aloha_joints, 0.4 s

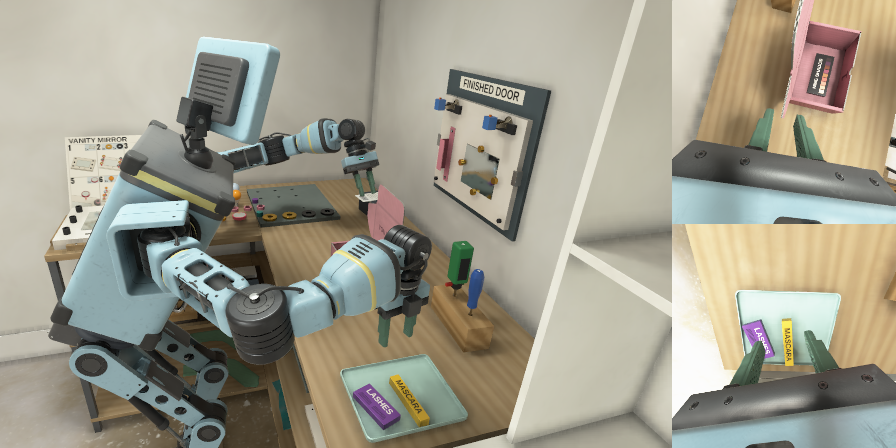R joints 121 62 -81 91 91 -100 -81, 531 -418 954, 0 0 -100, 94 34 -1, 56. L joints 120 39 -69 79 99 -85 -43, 630 187 1040, 19 -46 -87, -98 -13 -15, 29. Torso joints 368. Base. Camera 236 -1100 1549, 20 88 -43, 98 -20 4
[2.099, 0.679, -1.199, 1.372, 1.735, -1.476, -0.758, 0.27, 2.120, 1.091, -1.421, 1.582, 1.584, -1.751, -1.422, 0.51, 0.368, 0.000, 0.000, 0.000]

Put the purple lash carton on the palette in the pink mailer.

[2.099, 0.679, -1.200, 1.371, 1.734, -1.476, -0.758, 0.27, 2.053, 1.278, -1.412, 1.671, 1.570, -1.706, -1.580, 0.51, 0.368, 0.000, 0.000, 0.000]
